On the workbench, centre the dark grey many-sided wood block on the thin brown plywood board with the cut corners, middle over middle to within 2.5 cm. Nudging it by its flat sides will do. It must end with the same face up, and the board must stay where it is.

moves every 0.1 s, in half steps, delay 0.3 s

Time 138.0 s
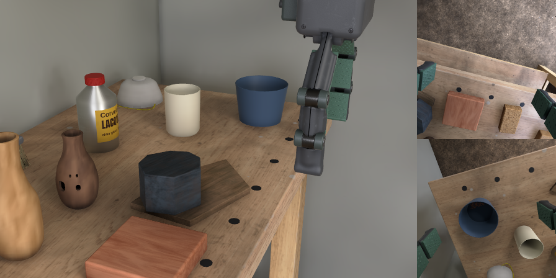C524 R544543533500600500461500408138e628492560 L529555381500600500461500408138e596504325

hold
L493502511500496500500
L481508530500490500500
L466514555500482500500
L452520575500474500500
L442522588500468500500
L438524596500466502500e438454588
L437524598500462502500
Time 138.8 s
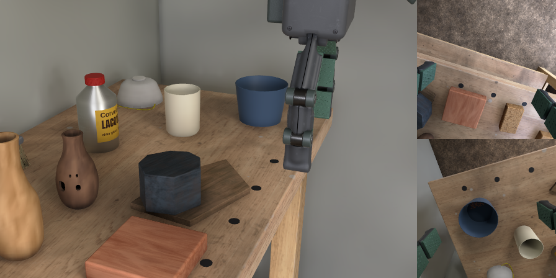C524 R544543533500600500461500408138e628492560 L525557387500600500468500405138e593501328

R502498500 L435524598500460502500
L437524598502458502500
L435526598502456502500
L438526596502456502500e447492603
L438526596502456502500e450496609
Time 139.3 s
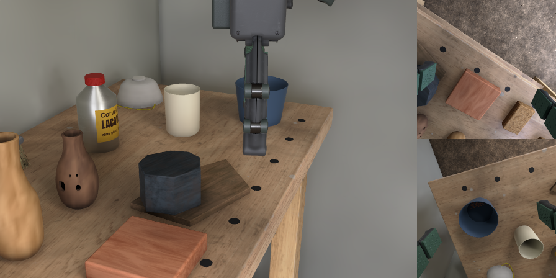C524 R544543533500600500461500408138e628492560 L511562408501600499495499400138e579492348

L438528596502458502500
L438534594500460502500
L438542592502464502500
L440550590502466502500
L447560581502470502500
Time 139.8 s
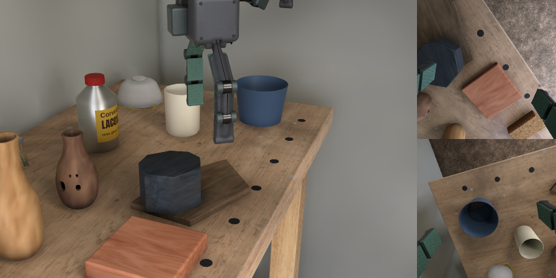C524 R544543533500600500461500408138e628491560 L497568430501600500528499404138e567491372

L457568568500476502500e471548587
L469570547500484504500
L481560528
L491540511502496502500
L496518502
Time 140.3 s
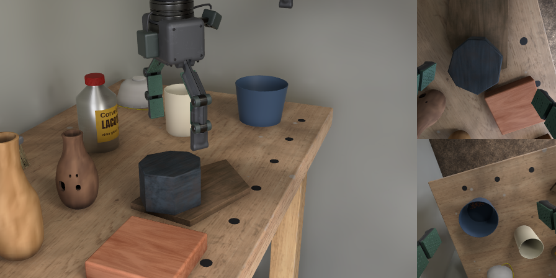C524 R544543533500600500461500408138e628491560 L485581448501600499550499413138e558501396

hold
hold
hold
hold
hold
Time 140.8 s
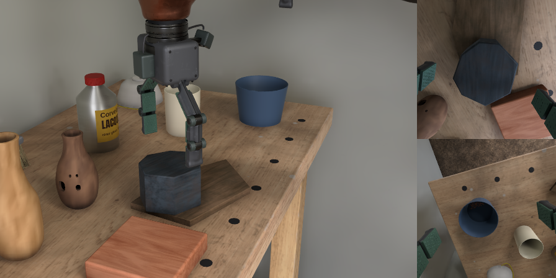C524 R544543533500600500461500408138e628492560 L483588450500600500552500415138e556506400

hold
L502498500
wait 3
L500518500
L500536500
L502554502
L502556502500500500460
L502554502500500500460e493518509
L500542502500500502460e493514509
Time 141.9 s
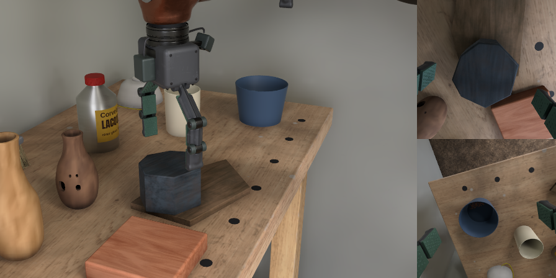C524 R544543533500600500461500408138e628492560 L483591450500600500552500415138e555507400

L500526502500500502460
L502512500500500500460
L500502498500500500461
hold
hold
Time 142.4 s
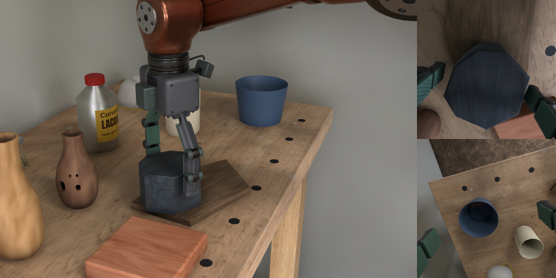C524 R544543533500600500461500408138e628492560 L483601451500600500552500415115e554511401

hold
hold
L500494500
L502490500
L509488507
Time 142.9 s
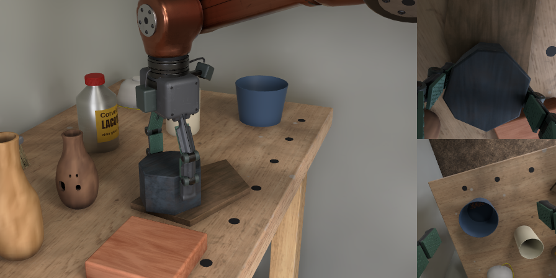C524 R544543533500600500461500408138e628492560 L483602450500600500552500415096e554511401

L518488516
L529490527
L537494532
L540492536
L541492534
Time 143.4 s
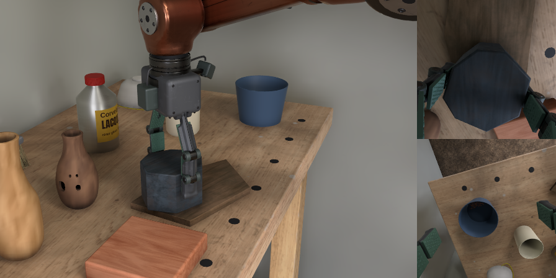C524 R544543533500600500461500408138e628492560 L485601451500600500552500415096e554510400

L537492530e507480511
L530498525
L518502516
L509506507
L504504500
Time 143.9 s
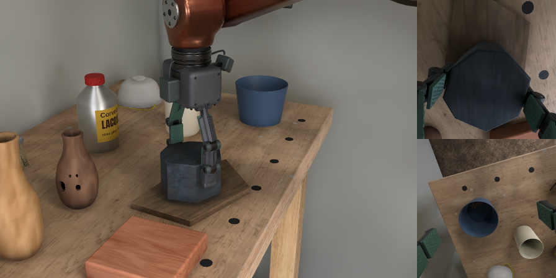C524 R544543533500600500461500408138e628492560 L493600459500600500552500415096e556506401

hold
L500498500
L500498500
hold
L502502500500500500514
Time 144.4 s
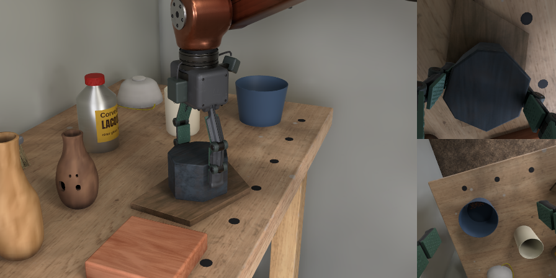C524 R544543533500600500461500408138e628492560 L495602461500600500552500415096e556505402

hold
hold
hold
L500496498500500500528
L500474498
L500444500
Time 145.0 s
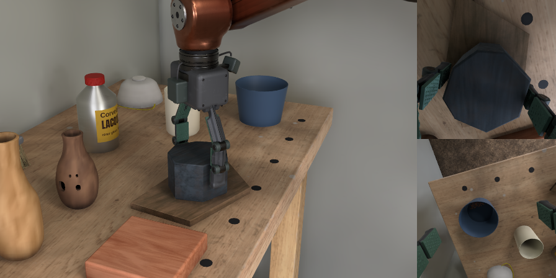C524 R544543533500600500461500408138e628492560 L495602461500600500552500415110e556505402

L500412500e516462498
L502392500
L502384500
L502386500
L502406500
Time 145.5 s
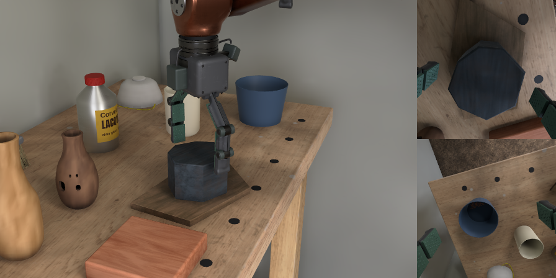C524 R544543533500600500461500408138e628492560 L495594461500600500552500415137e557502401

L500428500e513476509
L502460500
L500480500
hold
hold
